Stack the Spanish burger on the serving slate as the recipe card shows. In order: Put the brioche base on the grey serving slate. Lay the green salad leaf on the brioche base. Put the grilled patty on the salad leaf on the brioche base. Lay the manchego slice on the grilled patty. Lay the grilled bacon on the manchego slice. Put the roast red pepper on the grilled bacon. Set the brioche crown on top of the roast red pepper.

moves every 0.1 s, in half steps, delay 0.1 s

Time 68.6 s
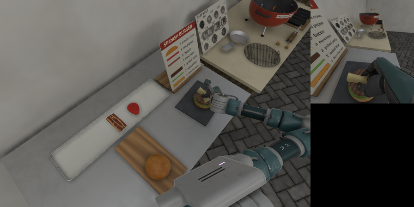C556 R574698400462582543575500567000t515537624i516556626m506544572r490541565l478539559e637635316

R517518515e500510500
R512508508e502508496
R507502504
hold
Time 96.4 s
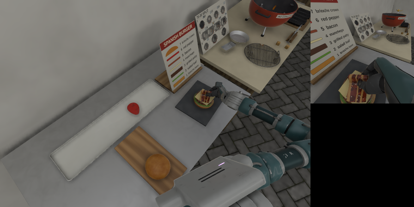C556 R580702404450582527547500588000t515543624i516560626m506544566r490542559l479541553e641640306

Rm500500503r500499503l500499502
Rt500502500m500500503l500500502
Ri500498500r500499502
Rt500501500i500498500m500500502r500500502l501500502
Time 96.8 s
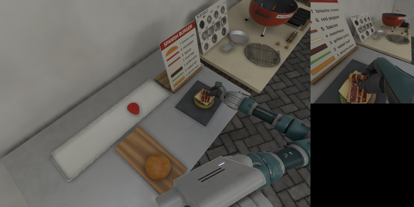C556 R580702404450582527547500588000t515543624i515561626m506543570r490541562l478540557e641640306

R498500495m500500502
R495500487
R494502479r500500501
R495502478
R494504479m500500501
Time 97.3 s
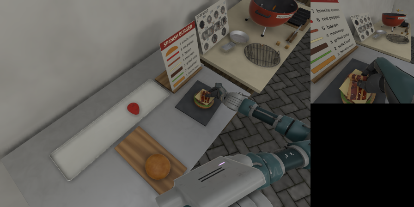C556 R580702402450582527547500588000t514543625i515560626m506543572r490541564l479540558e642640304

hold
R498500495l500500501
hold
hold
hold
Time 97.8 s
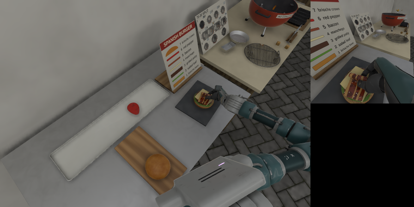C556 R579703400450582527547500588000t514543625i515560626m506543573r490541564l479540559e642640303

R499498502t501497500i500501500r500500501
Rt501486501i500508500m500500501
R501498503t501476500i500515500l500499501
R501498503t500477499i500515499r500499501
R500498504
